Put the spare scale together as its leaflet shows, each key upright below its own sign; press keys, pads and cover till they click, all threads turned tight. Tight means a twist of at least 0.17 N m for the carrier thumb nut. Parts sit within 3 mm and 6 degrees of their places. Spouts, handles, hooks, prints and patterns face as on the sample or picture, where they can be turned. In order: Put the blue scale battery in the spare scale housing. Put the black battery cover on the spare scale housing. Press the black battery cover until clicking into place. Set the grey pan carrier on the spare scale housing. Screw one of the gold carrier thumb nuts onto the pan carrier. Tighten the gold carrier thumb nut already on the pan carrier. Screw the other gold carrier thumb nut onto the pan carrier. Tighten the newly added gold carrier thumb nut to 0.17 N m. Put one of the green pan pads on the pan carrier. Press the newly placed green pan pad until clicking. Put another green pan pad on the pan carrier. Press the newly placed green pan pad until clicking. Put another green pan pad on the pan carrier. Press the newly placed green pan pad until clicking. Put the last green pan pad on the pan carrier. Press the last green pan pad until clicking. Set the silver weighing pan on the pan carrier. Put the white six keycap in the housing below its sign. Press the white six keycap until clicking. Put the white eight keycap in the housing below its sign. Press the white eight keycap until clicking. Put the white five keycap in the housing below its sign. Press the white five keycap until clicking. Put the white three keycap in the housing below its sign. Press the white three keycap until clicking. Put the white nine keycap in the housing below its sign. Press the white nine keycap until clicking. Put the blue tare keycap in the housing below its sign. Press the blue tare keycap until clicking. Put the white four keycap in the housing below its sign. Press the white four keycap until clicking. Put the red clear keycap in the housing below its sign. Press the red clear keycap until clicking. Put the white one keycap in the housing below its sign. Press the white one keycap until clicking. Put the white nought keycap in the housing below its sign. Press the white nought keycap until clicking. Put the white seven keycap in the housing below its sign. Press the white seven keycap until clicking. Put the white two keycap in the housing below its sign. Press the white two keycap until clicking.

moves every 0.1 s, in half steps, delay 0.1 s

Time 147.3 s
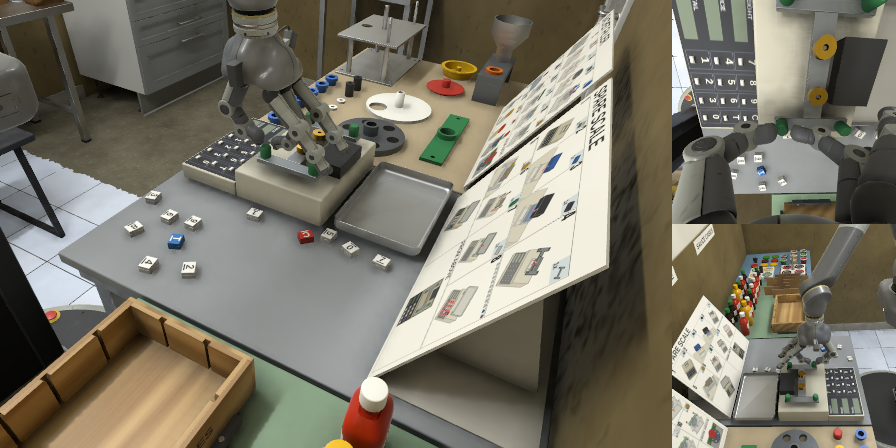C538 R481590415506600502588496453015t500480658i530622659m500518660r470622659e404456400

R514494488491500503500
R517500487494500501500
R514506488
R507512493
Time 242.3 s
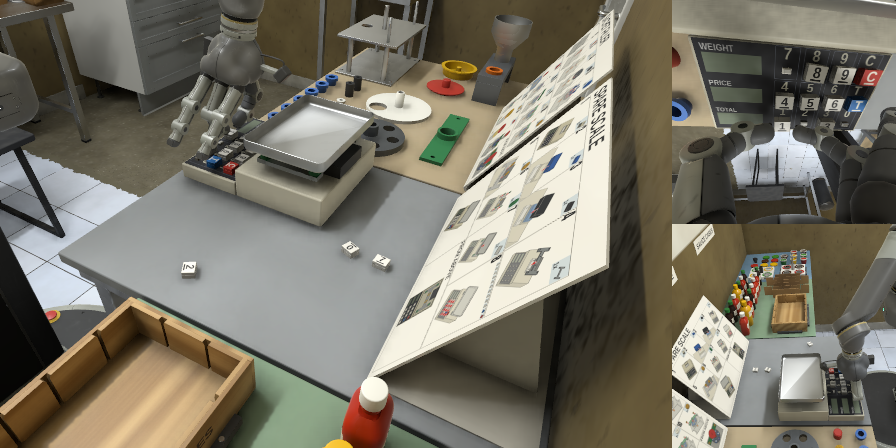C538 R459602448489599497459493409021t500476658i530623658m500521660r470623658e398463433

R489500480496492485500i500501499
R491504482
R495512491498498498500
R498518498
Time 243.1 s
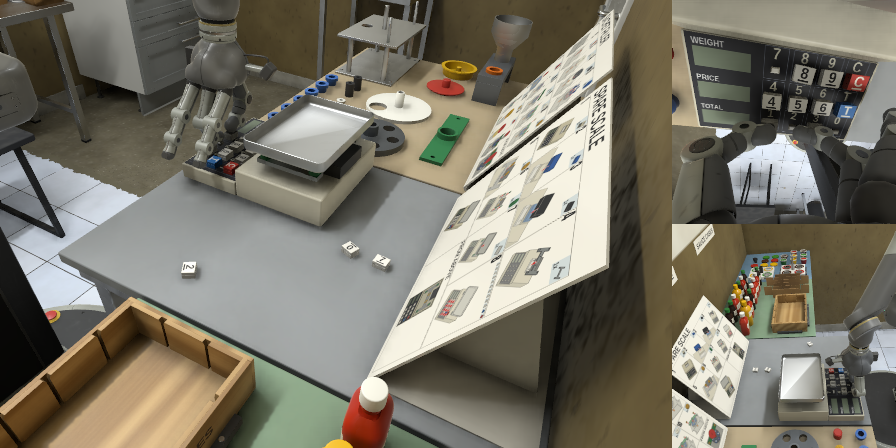C538 R457605445499600496463496407019t500479655i530624657m500521660r470624657e396461432

R497522493t500496505
hold
R497520493t500495508
Rt500494508
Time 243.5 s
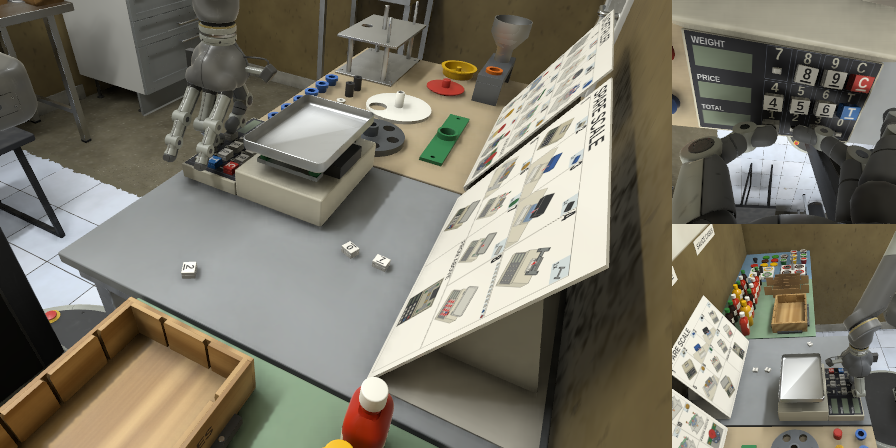C538 R457605445499600497463497407018t500480653i530624657m500521660r470624657e396461432

R495518491t500494507m500499500
R491500482t500496505i500497502m500497499r500497503
R487482467495498503500t500497504i500494505r500496504
R488472439498484502500t500501502i500501499m500501500r500501500
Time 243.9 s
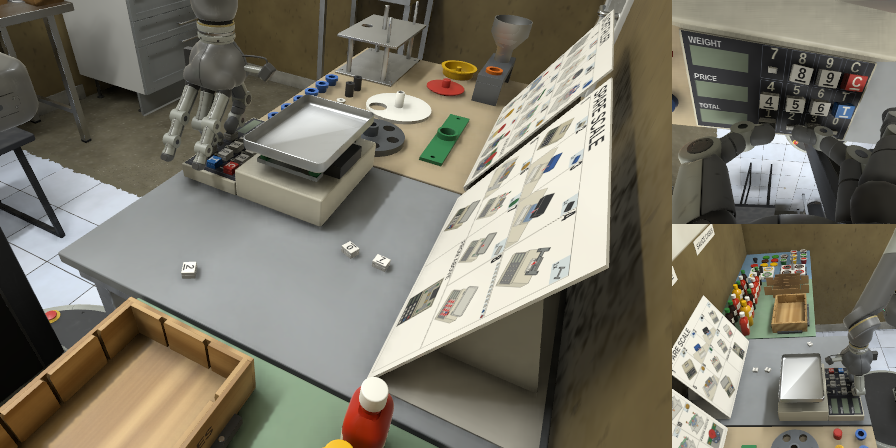C538 R456604441498600496464495407020t500476658i530622659m500519660r470623659e394460430

R492466417498466500500m500502500
R498474404498444498500t500501500i500504497
R509482402500426498500
R516488405500422498500r500502498
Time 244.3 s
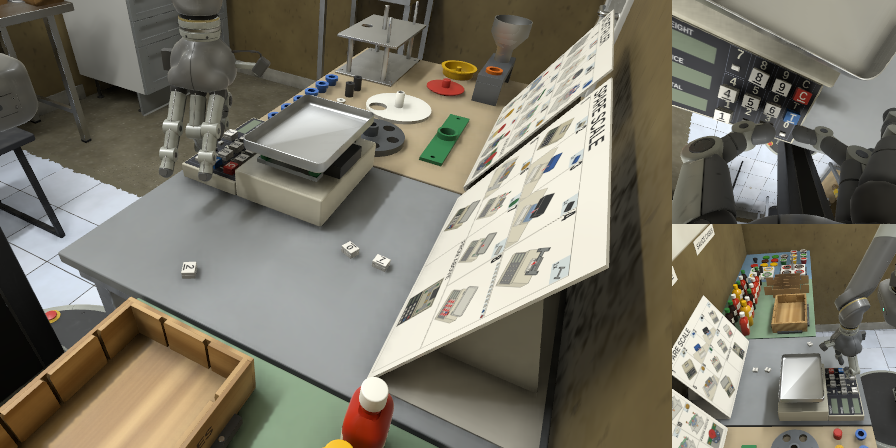C538 R456598422502600496503496400020t500477658i530625656m500521660r470623659e392453416

R523490413500424498500
R528492420500426498500
R543492430500428498500
R555492439500428498500
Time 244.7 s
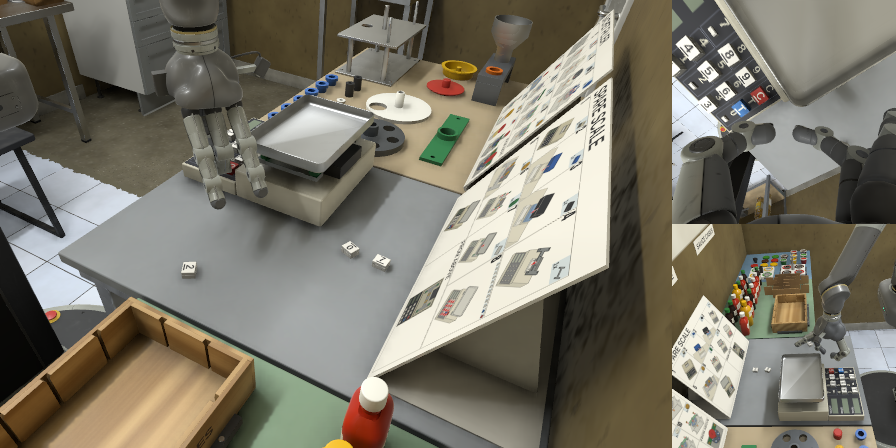C538 R463596404506600499557496418020t500477658i530625657m500521660r470623659e396452403

R566494447502426498500
R577494455504424499500
R584494462504422499500
R587494464502420498500
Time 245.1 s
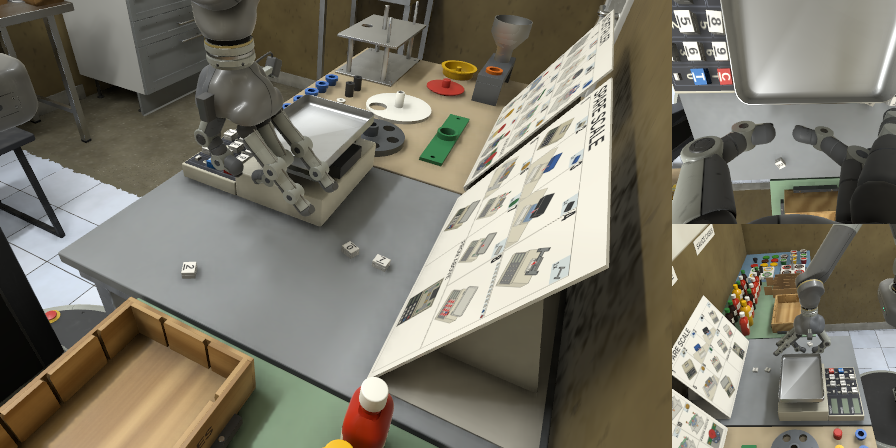C538 R480594394505600505593497463020t500477658i530625657m500521660r470623659e406456392

R589494467502420498500
R591498465504418499500
R594508462504414499500
R592524463504416501500
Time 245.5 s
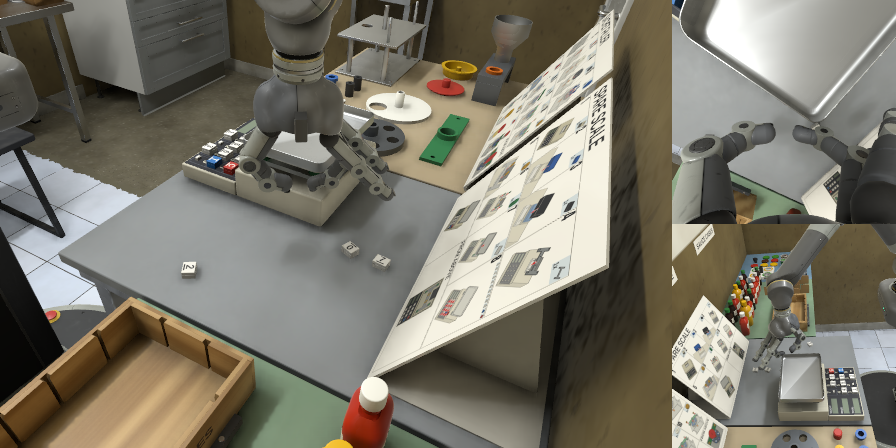C538 R500594386501600509596497526020t500477658i530625657m500521660r470623659e419468381

R581546465504428501500
R566558471502446498500
R542552481500470498500
R522536492500490498500
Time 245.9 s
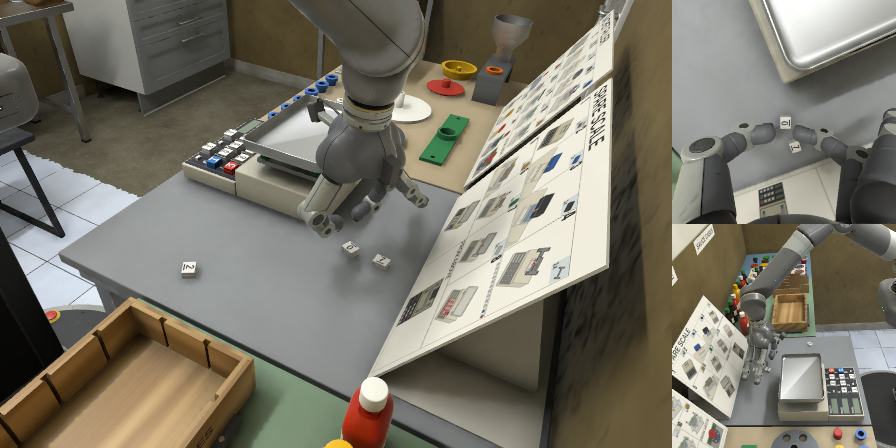C538 R515605380495599511578497563020t500477658i530625657m500521660r470623659e433485373

R509518497
hold
hold
hold
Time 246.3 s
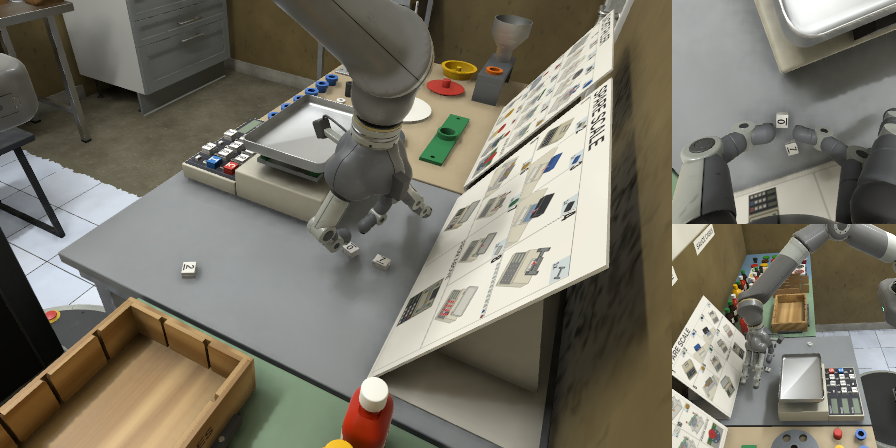C538 R516607380496599511577496563020t500477658i530625657m500521660r470623659e434487373

R500508500500498500500
R500516500
R500520502
R500520502
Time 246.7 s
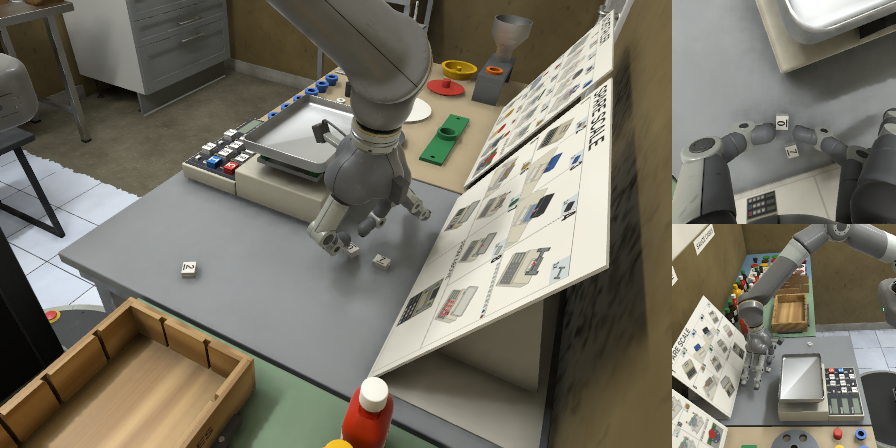C538 R516610380496599511577497564020t500477658i530625657m500521660r470623659e435489373

R500518500
R500514498t500504500m500496500r500502498
R500508500t500505500m500495500
R498504500
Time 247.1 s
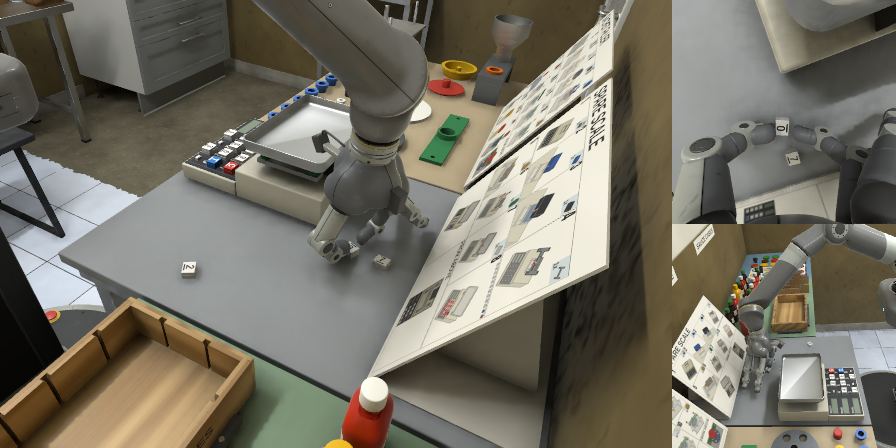C538 R516613380496599511577496564015t500480658i530625657m500518660r470622659e436490373

Rt500504500m500495500
Rt500503500m500495500
Rt500499500m500499500
Rt500500499i500497503m500498499r500500499
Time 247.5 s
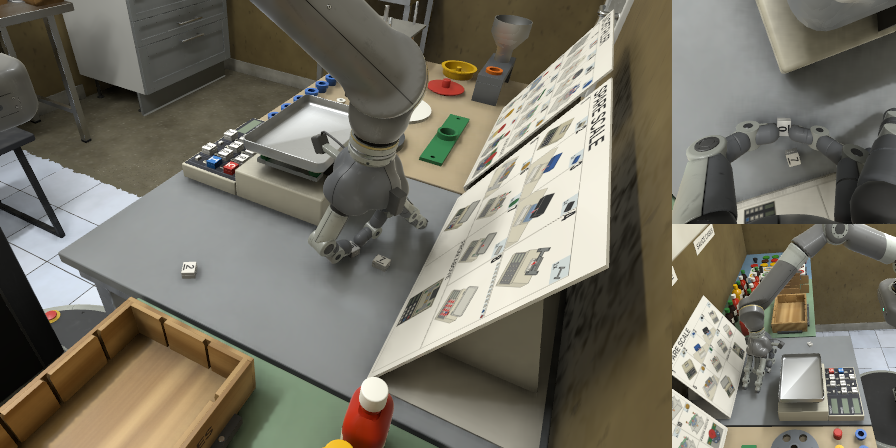C538 R516613380496599511577496564011t500482659i530625657m500516661r470622659e436490373

Ri500495504m500498498r500499501
Rt500502499i500495504m500497499r500498502
R500498500i500496503
R500480500i500494504r500499501
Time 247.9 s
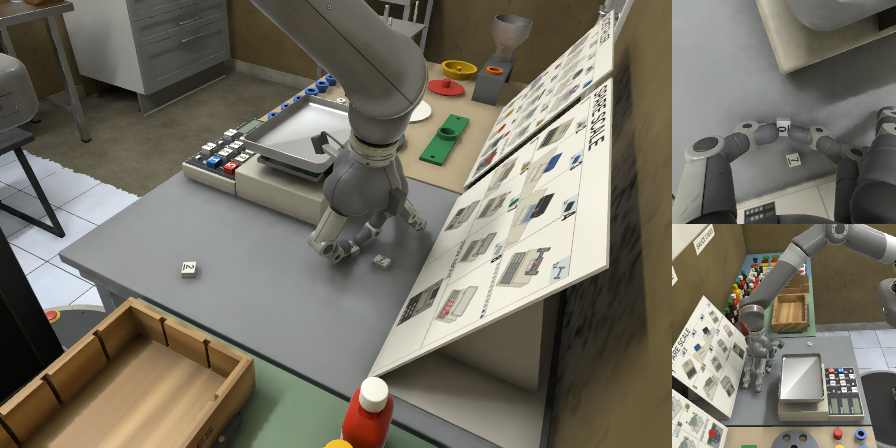C538 R516614380496599511577496564011t500481658i530619661m500515660r470619662e436490373

R500458500500498500500i500494504
R500428500500490500500i500495504
R498406502500480500500
R493390505500462500500
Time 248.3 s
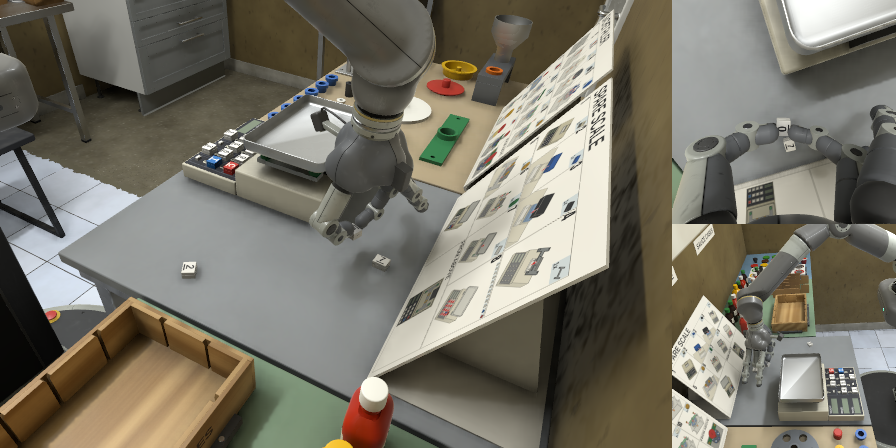C538 R515599380495599510571496570011t500481658i530614665m500515660r470618663e432483373

R481386515500446500500
R453408535500438500500
R423442556500434502500
R407472569498432502500
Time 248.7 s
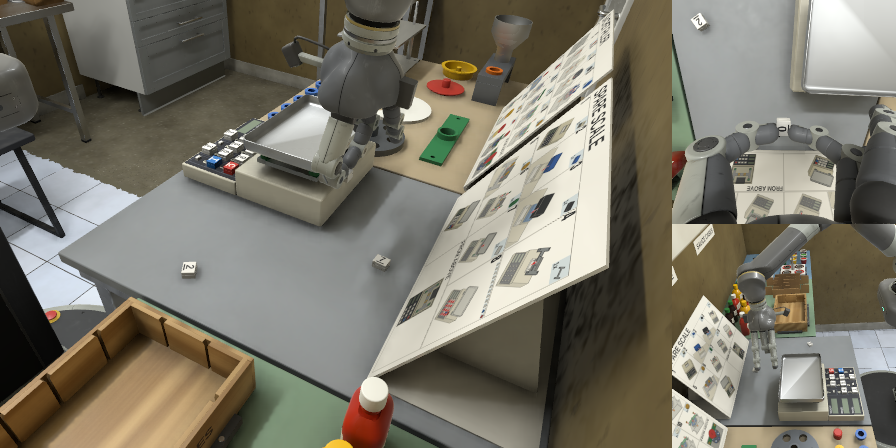C538 R505580387492599507533496594011t500481658i530613666m500515660r470618663e421470375

R400490574500434502500
R398498574500434502500
R398500574500434502500
R398500576500434502500
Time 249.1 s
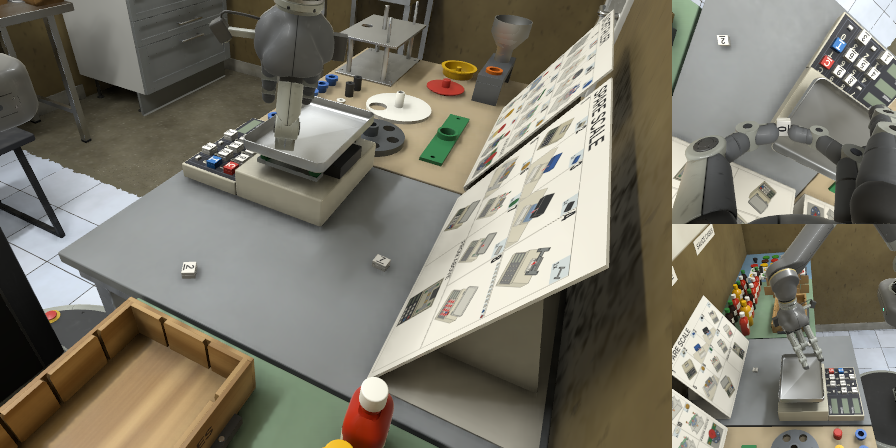C538 R483578403490599501483497598011t500481658i530613666m500515660r470618663e408459379

R398500574500434502500
R398500574500434502500
R400504572502434502500
R405524569502434502500
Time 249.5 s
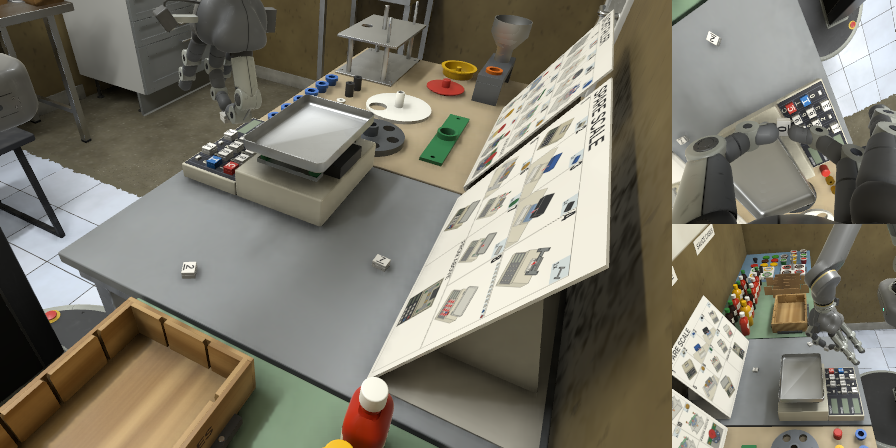C538 R460579419491599496437497577010t500481658i530613666m500515660r470618663e396451385

R416550561500438502500
R446576539500452502500
R477588518502466502500
R493576505502482500500
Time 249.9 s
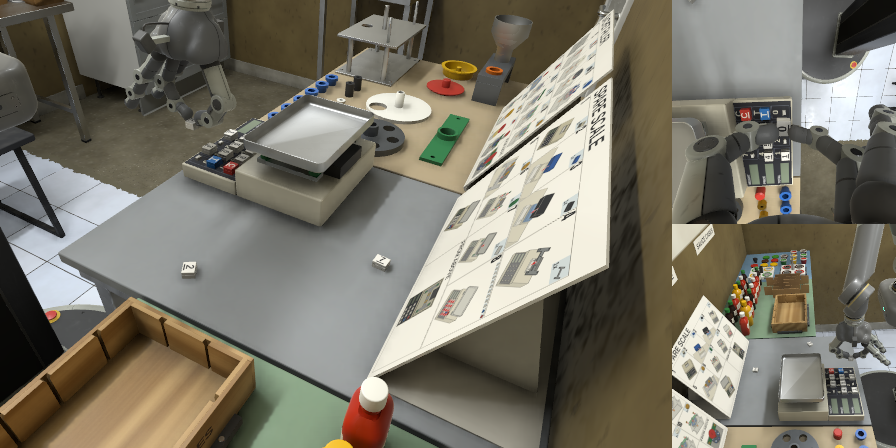C538 R448594428492599492412497548010t500481658i530613666m500515660r470618663e402454388

R498552502502494500500
R498524502
hold
R500498498
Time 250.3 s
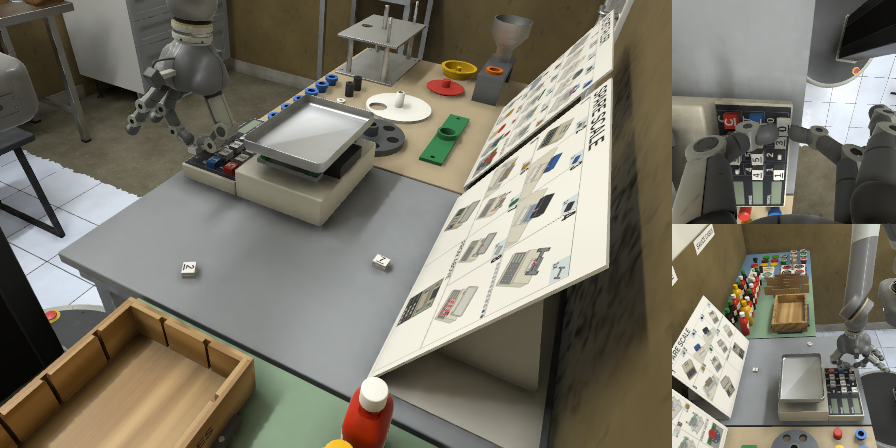C538 R448601428492599492411496545010t500481658i530613666m500515660r470618663e407457388

hold
hold
R502504498
R502510498500502500500
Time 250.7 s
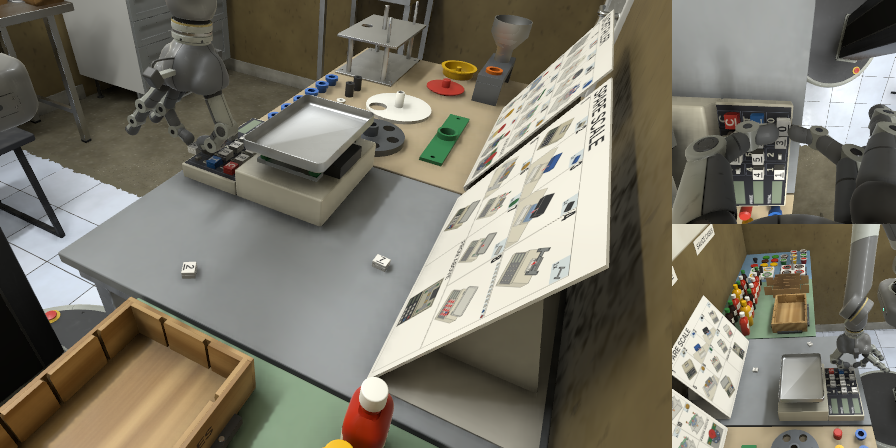C538 R448601428492599493411496545010t500481658i530613666m500515660r470618663e407457388

R502512498
R500510500t500501499
R498508500t500501500m500499500
R498506500t500499500m500501500
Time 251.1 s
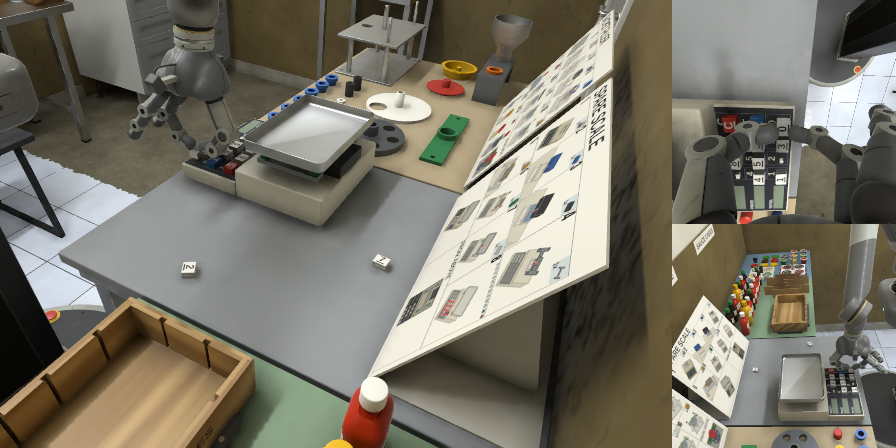C538 R448603428492599493411496546011t500481658i530613666m500515661r470618663e409458388

R500502500t500498500m500503500
Rt500497500
Rt500498500i500505497m500503500r500503498
Ri500508494r500504496
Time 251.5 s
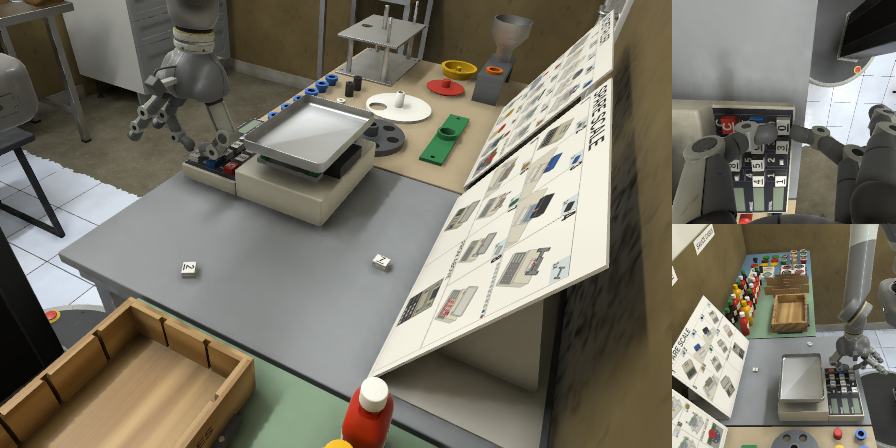C538 R448604428492599493411496546015t500479658i530614665m500518661r470619662e409459388

Ri500508493r500505496
R500494500502500498500i500506495r500505496
R496488499507500497500i500504496
R487488502511502496500i500503497r500504496
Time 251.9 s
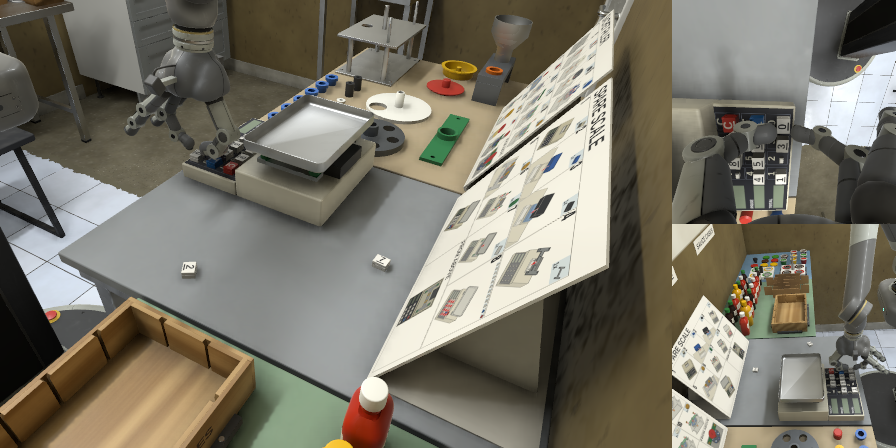C538 R448602428493600495411496546016t500479658i530623658m500519661r470622659e407457387

R483492507513502494500
R482500509511500496500
R484506507
R491512505502500500500
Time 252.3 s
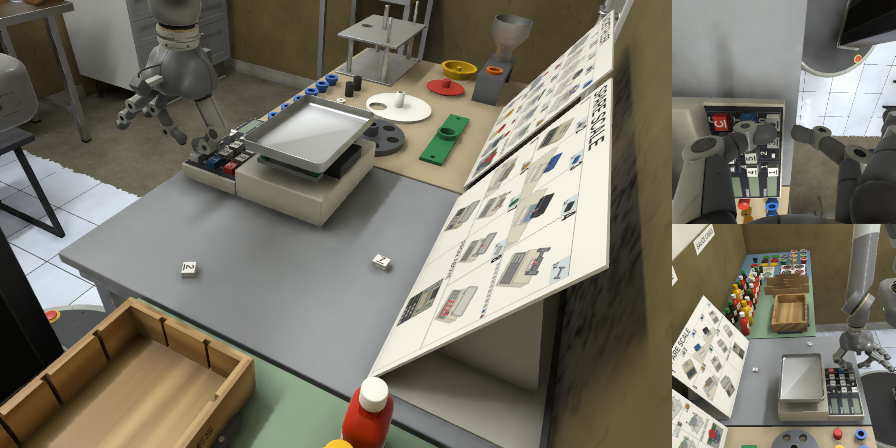C538 R444602430496600502412495546017t500479658i530624657m500519661r470624657e404455385

R495516503
R500520500
R500520500
R498522500
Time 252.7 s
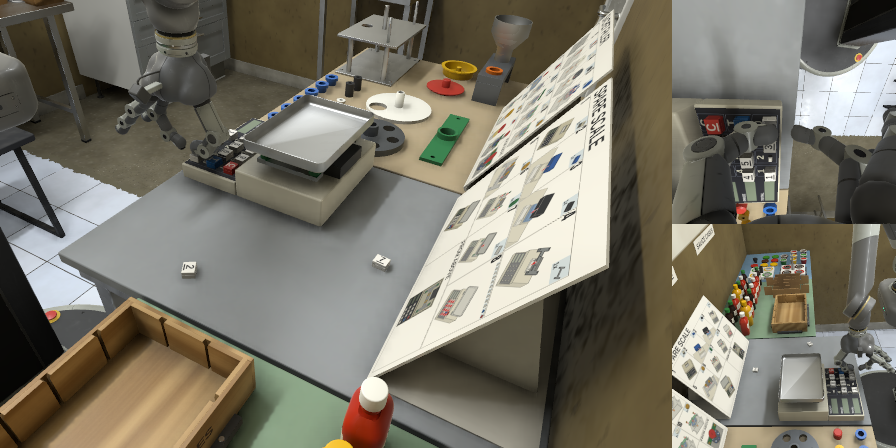C538 R444605430497600502412496547014t500481655i530624657m500519661r470624657e406457386

R496524499
R494522501t500497505
Rt500496507
Rt500495508
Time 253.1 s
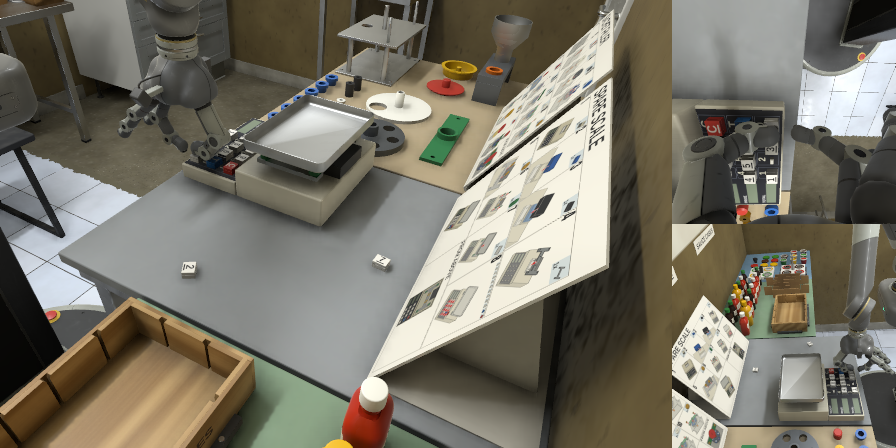C538 R445606430497600502412497547013t500482653i530624657m500519661r470624657e406457386

Rt500494509
R492516499t500487510m500505500
R491500484t500485510m500506499
R492482464t500483510
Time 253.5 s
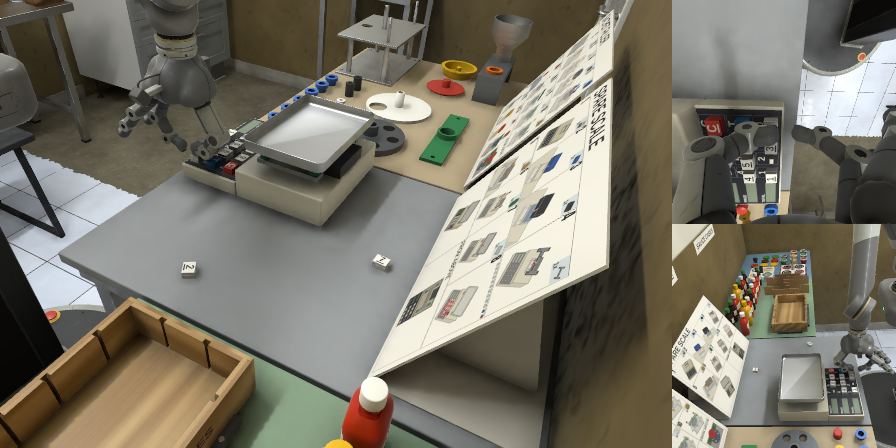C538 R444605429497600502411497546020t500479656i530624657m500522660r470624657e405456386

R508476430t500484508
R526478407502498502500t500492503m500501500
R548490399502494500500t500503497
R565502398502494500500t500507495
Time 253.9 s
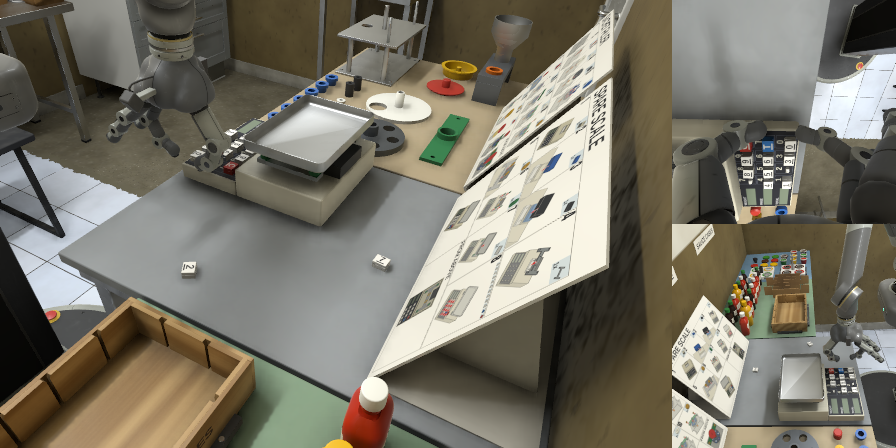C538 R449601411496600503410495544035t500466662i530624657m500525660r470624657e400454375

R573508397502494500500
R574510399500494498500t500504497
R578510402500494498500
R583510409500494498500
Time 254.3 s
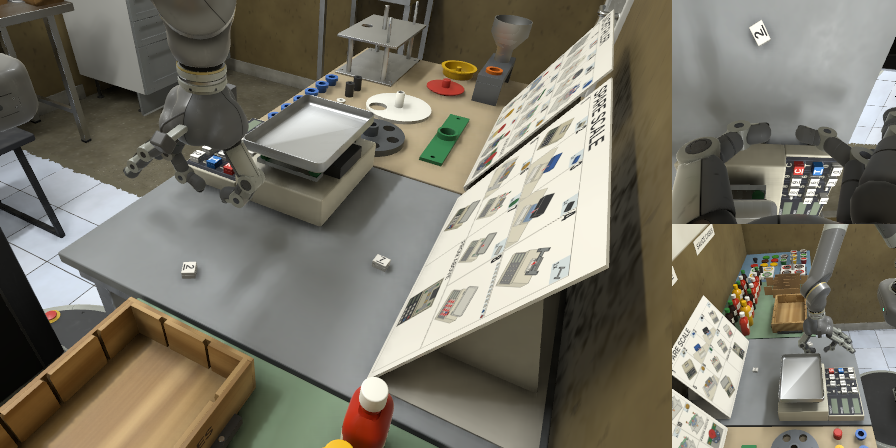C538 R466602389496600504408495540029t500472658i530624657m500525660r470624657e406461362

R595510421500494498500t500501500
R604510437501494496500e547550474
R614510453501494496500e556558483
R620510464498494498500
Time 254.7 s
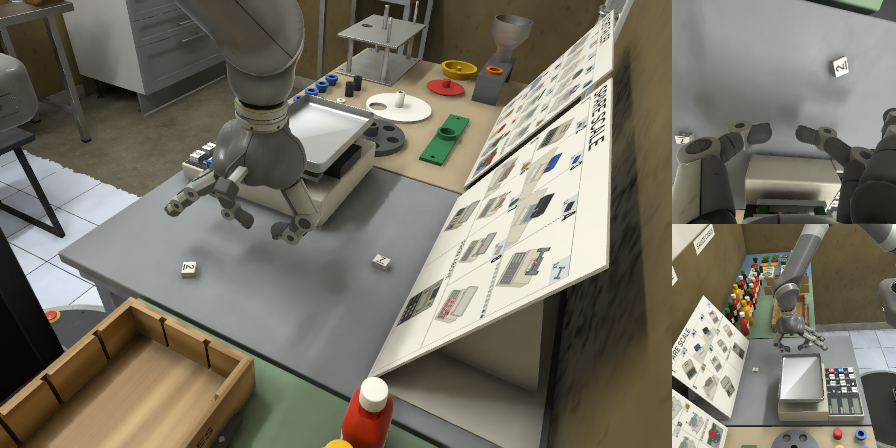C538 R489605374497600506406495535028t500473658i530624657m500525660r470624657e416473354

R621510468498494498500
R618510474501494496500
R608508488501494496500e555576501
R595506504501496496500e548586490
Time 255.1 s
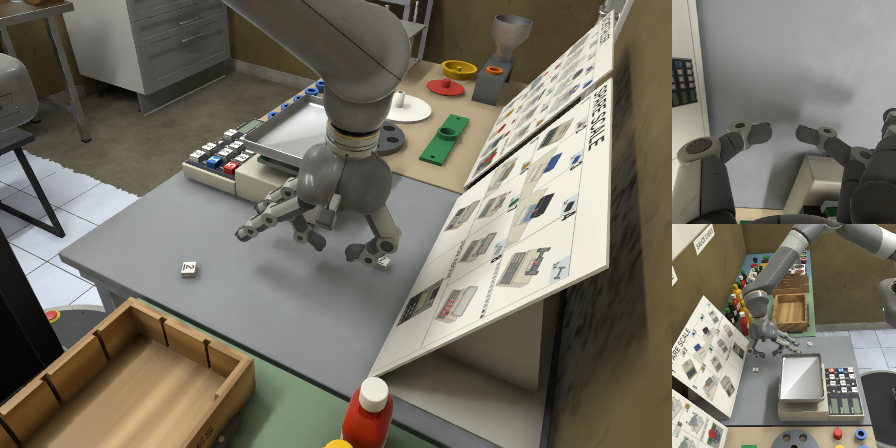C538 R514607368497600506405495530028t500473658i530624657m500525660r470624657e430491353

R575504515499498496500e537578488
R550504525e526550502
R527500529e518522513
R511498518
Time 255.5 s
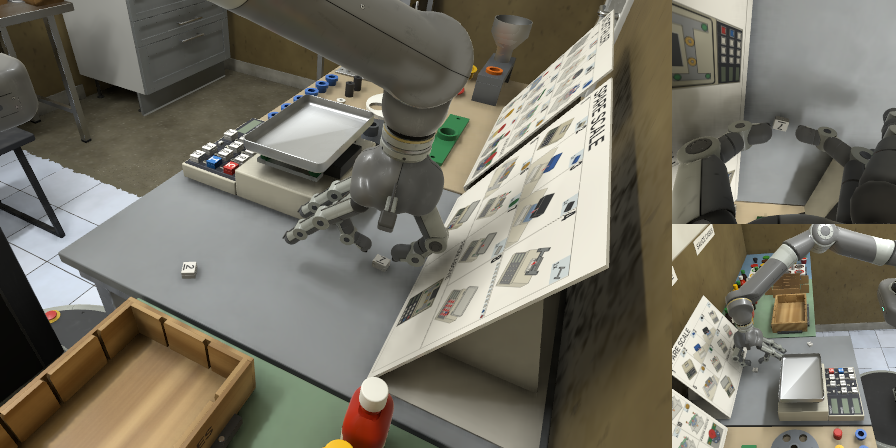C538 R526608373498600506404496529028t500473658i530624657m500525660r470624657e437503354

hold
hold
hold
R498508502
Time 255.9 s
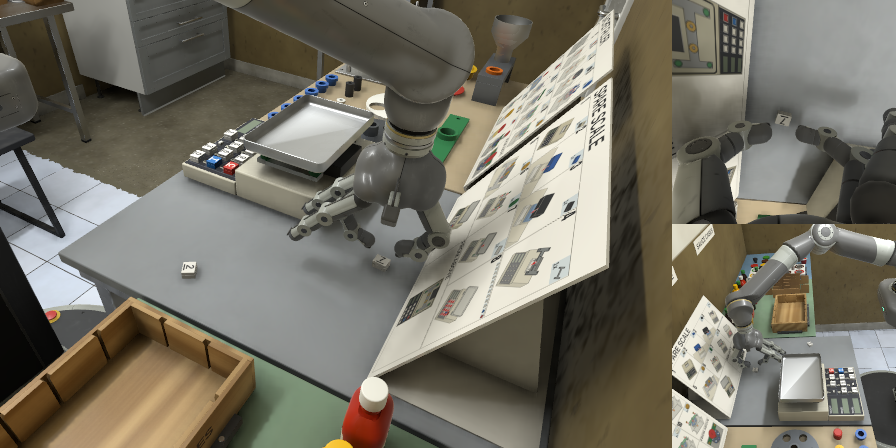C538 R526607373498600506405497530028t500473658i530624657m500525660r470624657e436503354

R498516502500498500500
R498520502
R500520502
R498518500
